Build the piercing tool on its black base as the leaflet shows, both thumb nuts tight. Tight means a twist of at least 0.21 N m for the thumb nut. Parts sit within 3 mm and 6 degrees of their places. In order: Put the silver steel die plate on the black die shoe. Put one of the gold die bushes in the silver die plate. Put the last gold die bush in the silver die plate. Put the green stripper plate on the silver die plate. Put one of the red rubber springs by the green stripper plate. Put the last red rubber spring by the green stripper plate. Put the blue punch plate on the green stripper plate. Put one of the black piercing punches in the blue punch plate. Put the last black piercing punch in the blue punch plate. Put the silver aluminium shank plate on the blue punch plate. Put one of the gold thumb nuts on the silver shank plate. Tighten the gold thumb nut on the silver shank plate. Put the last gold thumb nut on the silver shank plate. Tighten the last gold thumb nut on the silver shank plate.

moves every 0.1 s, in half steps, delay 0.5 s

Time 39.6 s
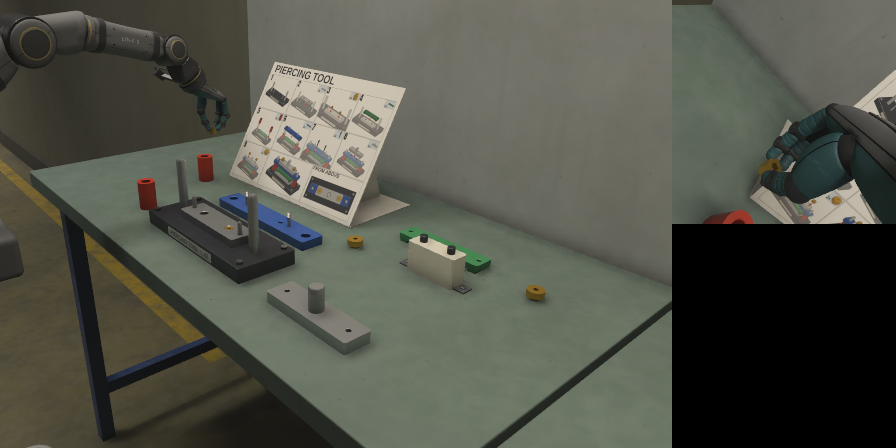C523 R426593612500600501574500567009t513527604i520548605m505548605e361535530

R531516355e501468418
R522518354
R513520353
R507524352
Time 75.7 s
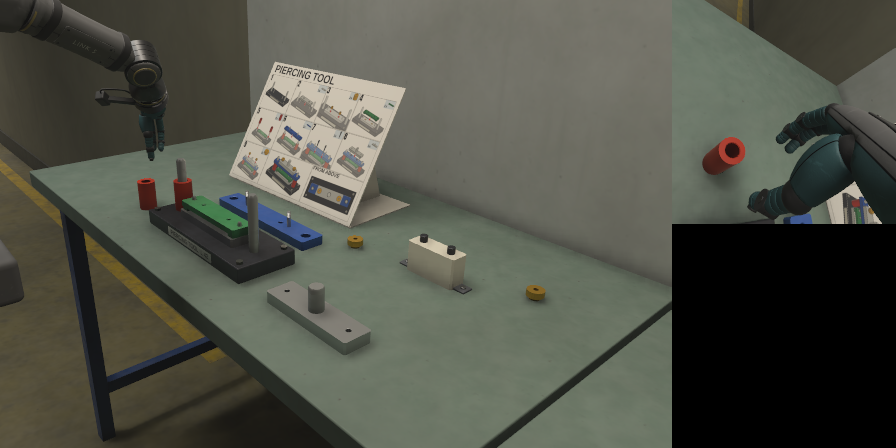C523 R407593551499600499487501599053t513507605i520572605m505572605e366515472

hold
hold
R502514501
R500528500
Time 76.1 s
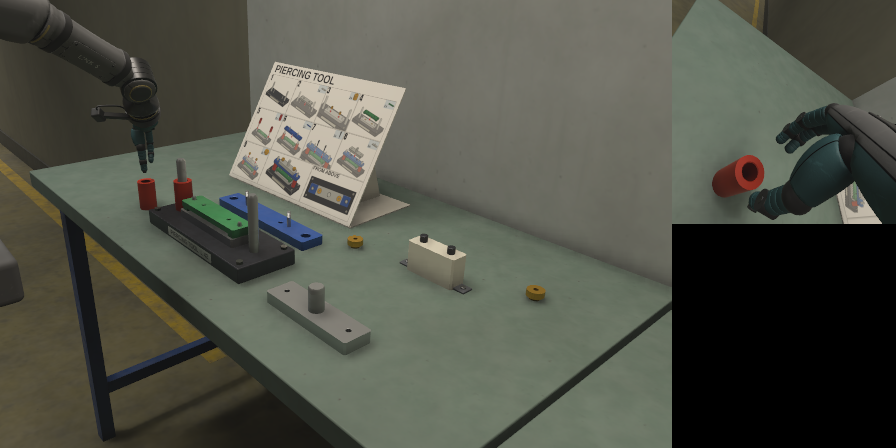C523 R401600556500600500479500598053t513507605i520572605m505572605e370517473

R500544500
R500548500
R500544500
R500536500
R500522500500498500500
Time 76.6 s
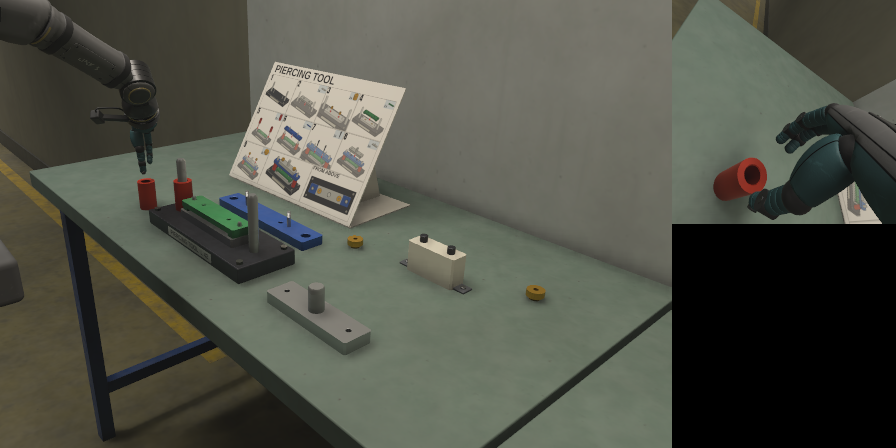C523 R400601556500600500479500598053t513507605i520572605m505572605e371517473

hold
hold
hold
hold
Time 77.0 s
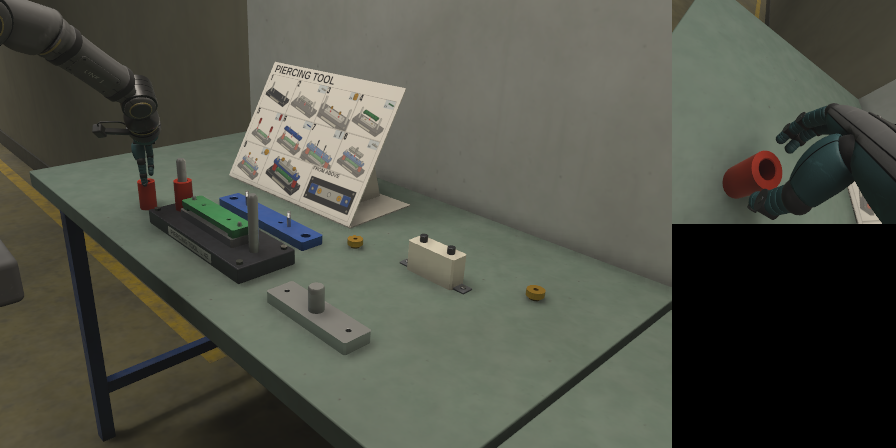C523 R400608556500600500479500598053t513507605i520572605m505572605e375520474

Rt500506500i500495500m500495500
hold
Ri500495500m500495500
Rt500504500i500495500m500495500
Rt500504500i500495500m500495500
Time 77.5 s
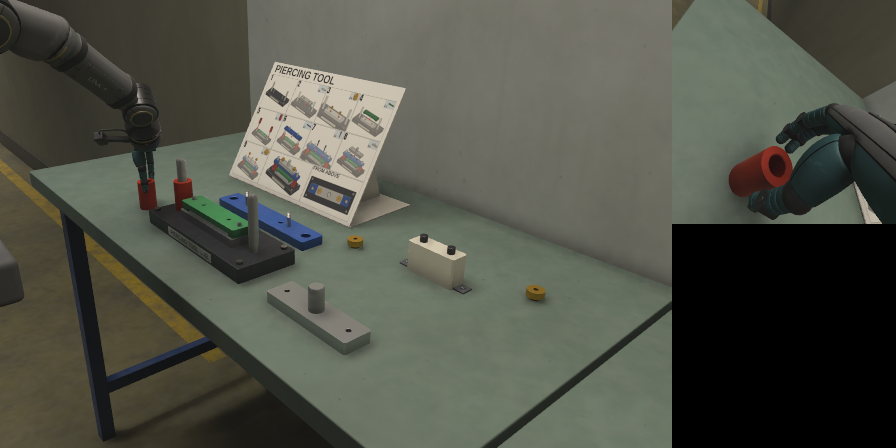C523 R400611556500600500478500597053t513507605i520572605m505572605e376521475

Rt500504500i500495500m500494500
Rt500504500i500495500m500494500
Rt500504500i500495500m500494500
Rt500499500i500495500m500497500
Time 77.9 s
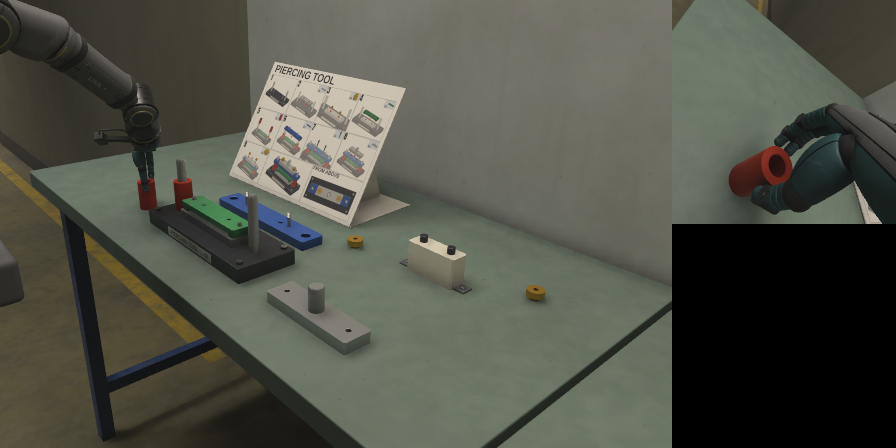C523 R400611556500600500478500597042t513512605i520567605m505566606e376521475

Rt500503499i500499499m500498499
Rt500510498i499497499m500496498
Rt501517496i499495498m500494497
R500492500t501518496i499493498m500492497
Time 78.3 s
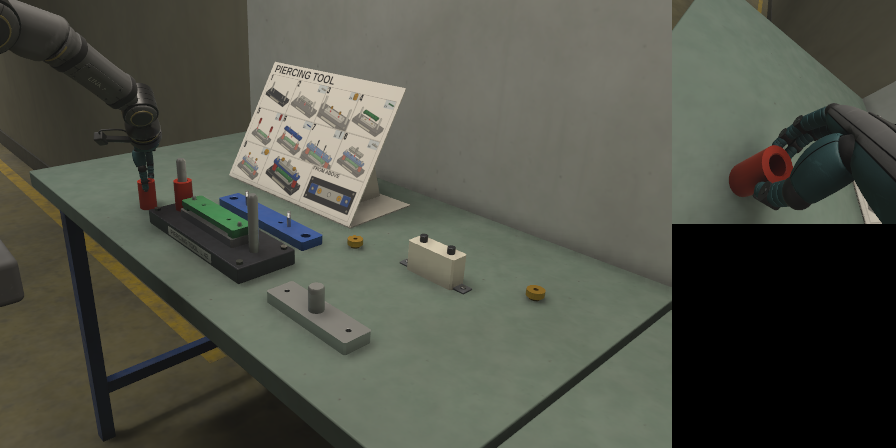C523 R400611556500600500478500597033t513515605i520561605m505560606e376521475

R502476501i499492498
R504454500500506500500
R509432501500512500500
R514410499500520500500
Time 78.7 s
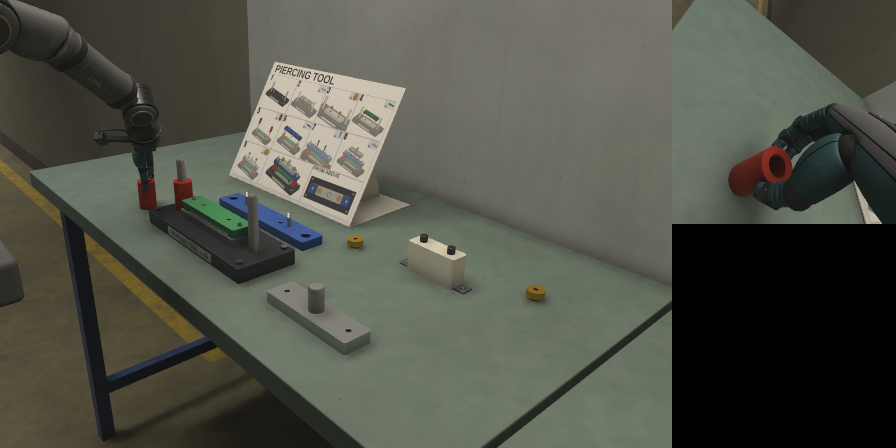C523 R400611556500600500478500597031t513516604i520559605m505559605e376521475

R521390496500526500500
R532378489500530500500
R543372479500532500500
R556378466499534502500
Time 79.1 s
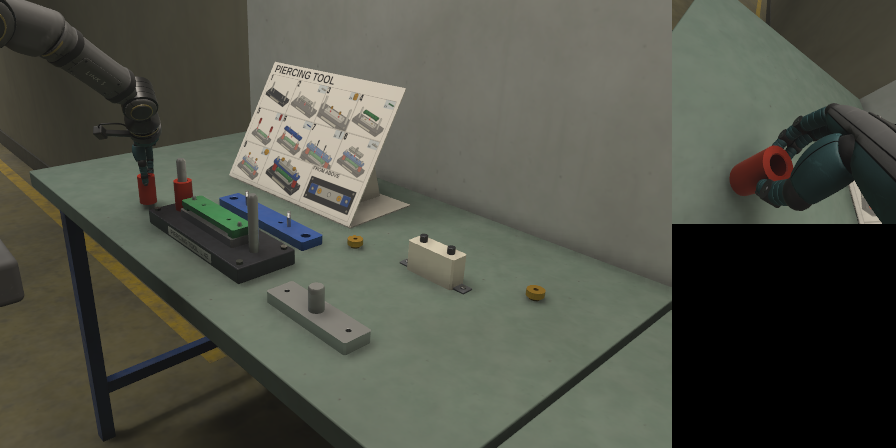C523 R401607556500600500479500598028t513518604i520559605m506558605e375520474

R568388450499534502500
R581406437499534502500
R591426424500532500500
R597446414500532500500
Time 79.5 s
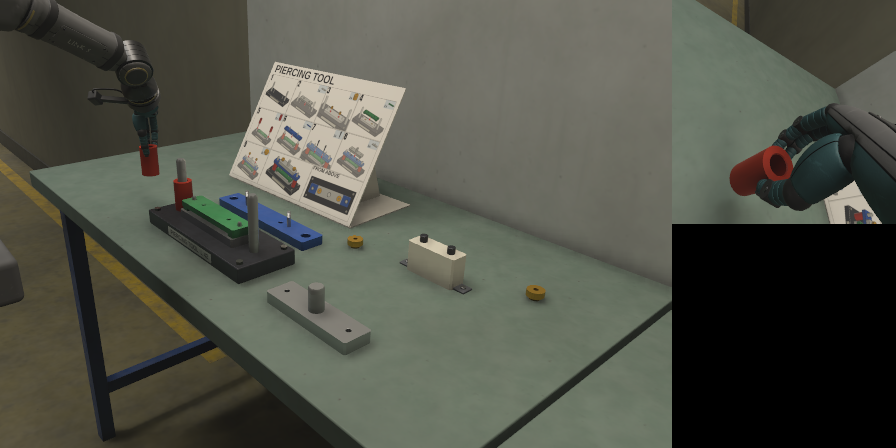C523 R404589556500600500493500600028t513518604i520559605m506558605e364514473

R601466407500532500500
R603482401500534500500
R602496398498534499500
R600506397498534499500
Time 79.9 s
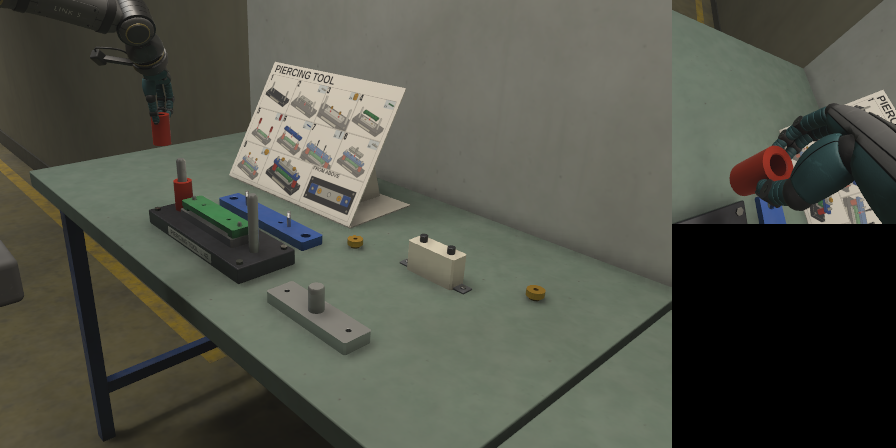C523 R415572548500600500512500599028t513518604i520559605m506558605e356511472

R599510396498534499500
R597514395500532500500e541518471
R595514391500532500500e542520470
R591516394500532500500e542522470
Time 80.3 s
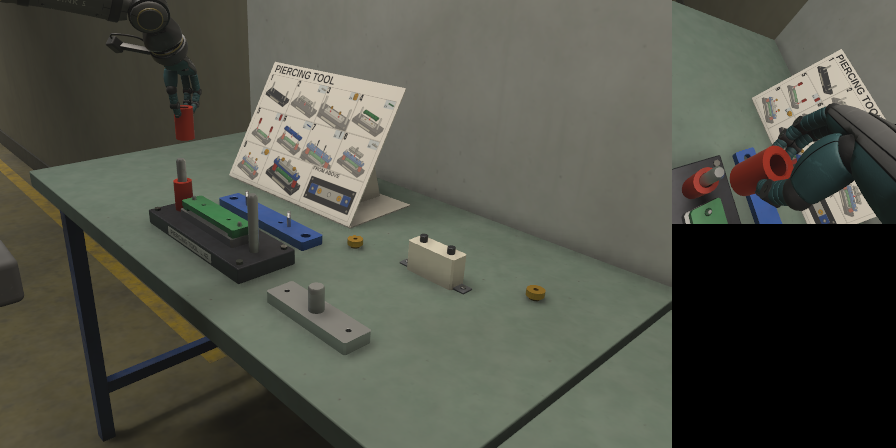C523 R431566533500600500530500595028t513518604i520559605m506558605e358511470

R586518398498534499500
R577520409498534499500
R566522419498534499500
R551524435501530498500
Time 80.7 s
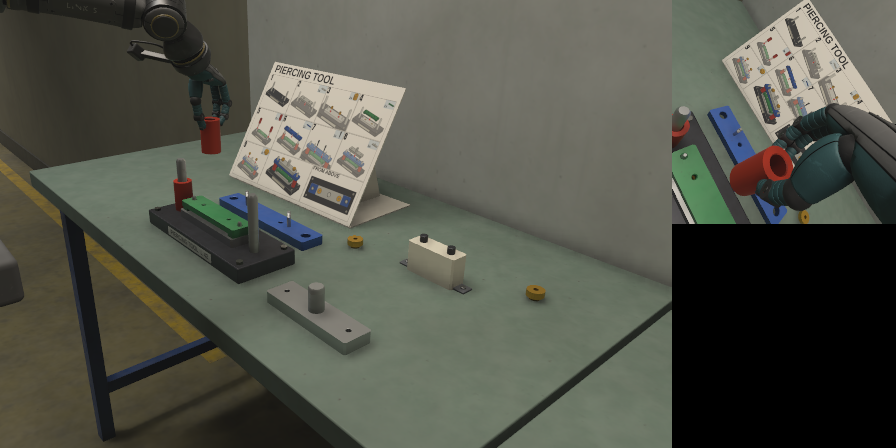C523 R447568516500600500547500588028t513518604i520559605m506558605e363513467

R536526452501526498500
R523522470501518498500
R512514484500512500500
hold
